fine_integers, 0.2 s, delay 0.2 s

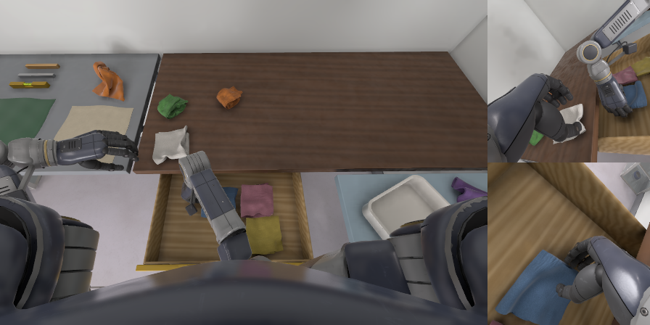R 302 141 714, 0 -43 -90, -1 90 -43, 40, tips 15 19 125, 21 74 125, 4 74 125, -13 75 122, -28 77 109. L 339 320 933, 16 -41 -90, -34 84 -43, 43, tips 15 -18 124, 21 -76 125, 4 -75 125, -12 -76 121, -28 -77 109. Base. Head 0 63. Camera 95 3 1413, 45 0 -89, 0 -100 0
30243,14092,71387,-114,30640,-6931,4010,1517,1928,12460,2097,7437,12516,443,7439,12538,-1261,7509,12190,-2778,7671,10930,33885,32009,93255,-5676,29335,-6729,4253,1501,-1785,12443,2129,-7552,12537,385,-7524,12503,-1243,-7591,12129,-2766,-7744,10901,0,0,0,14,11010

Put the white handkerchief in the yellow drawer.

30214,15158,73301,-92,30733,-6240,4030,1520,1889,12425,2100,7498,12509,447,7446,12534,-1277,7513,12194,-2792,7609,10941,33882,32020,93252,-5675,29334,-6730,4265,1508,-1786,12416,2105,-7616,12496,364,-7582,12485,-1237,-7541,12125,-2807,-7716,10925,3,-3,0,-2,11008
